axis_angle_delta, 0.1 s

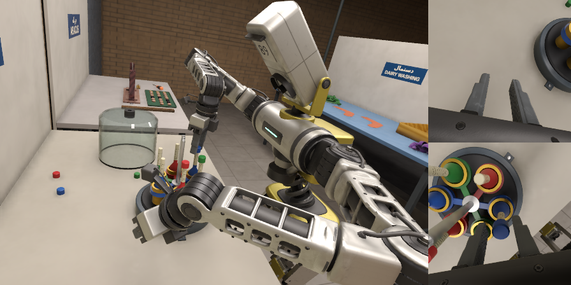R 299 -110 213, 7 -5 -100, -62 -79 0, 36. L 474 202 172, 32 -56 -77, -87 -50 0, 30. Base. Camera 525 645 571, -32 -86 -39, -95 28 16

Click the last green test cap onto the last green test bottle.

right position: 0.0 0.0 0.4; rotation: 0.61 -0.60 -0.53 0.1
left position: 0.0 0.0 0.0; rotation: -0.80 0.22 -0.56 0.1
base: 0.0 0.0 0.0
